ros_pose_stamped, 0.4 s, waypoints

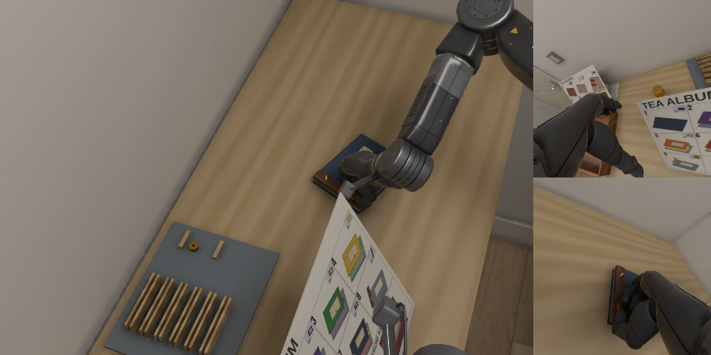R 397 -408 21, 1 0 -100, 35 -94 0, 4, tips 18 32 106, 18 60 107, 7 43 71, -10 40 63, -21 39 57. L 587 171 319, 0 0 -100, -100 0 0, 96, tips 15 12 123, 21 -106 124, 4 -106 125, -13 -107 122, -28 -104 102. Base. Camera 649 405 1116, -6 -63 -78, -99 13 -2
right_pose: {position: {x: 0.3967, y: -0.4078, z: 0.0209}, orientation: {x: -0.984, y: -0.178, z: -0.006, w: 0.001}}
right_gripper: {position: 0.0043}
right_thumb: {thumb_x: 0.0177, thumb_y: 0.0324, thumb_z: 0.1057}
right_index: {index_x: 0.0182, index_y: 0.0600, index_z: 0.1072}
right_middle: {middle_x: 0.0066, middle_y: 0.0433, middle_z: 0.0708}
right_ring: {ring_x: -0.0097, ring_y: 0.0404, ring_z: 0.0628}
right_little: {little_x: -0.0208, little_y: 0.0391, little_z: 0.0567}
left_pose: {position: {x: 0.5874, y: 0.1707, z: 0.3189}, orientation: {x: 0.707, y: -0.707, z: -0.001, w: 0.002}}
left_gripper: {position: 0.0960}
left_thumb: {thumb_x: 0.0151, thumb_y: 0.0120, thumb_z: 0.1231}
left_index: {index_x: 0.0211, index_y: -0.1057, index_z: 0.1242}
left_middle: {middle_x: 0.0040, middle_y: -0.1062, middle_z: 0.1253}
left_ring: {ring_x: -0.0125, ring_y: -0.1069, ring_z: 0.1215}
left_little: {little_x: -0.0281, little_y: -0.1044, little_z: 0.1022}
base: {forward: 0.0000, left: 0.0000, turn_left: 0.000}

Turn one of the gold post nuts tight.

right_pose: {position: {x: 0.3970, y: -0.4058, z: 0.0189}, orientation: {x: -0.971, y: 0.241, z: -0.003, w: 0.003}}
right_gripper: {position: 0.0000}
right_thumb: {thumb_x: 0.0186, thumb_y: 0.0404, thumb_z: 0.1019}
right_index: {index_x: 0.0202, index_y: 0.0511, index_z: 0.1032}
right_middle: {middle_x: 0.0066, middle_y: 0.0433, middle_z: 0.0668}
right_ring: {ring_x: -0.0097, ring_y: 0.0404, ring_z: 0.0593}
right_little: {little_x: -0.0207, little_y: 0.0396, little_z: 0.0539}
left_pose: {position: {x: 0.5875, y: 0.1709, z: 0.3181}, orientation: {x: 0.708, y: -0.707, z: -0.002, w: 0.001}}
base: {forward: 0.0001, left: -0.0001, turn_left: 0.000}
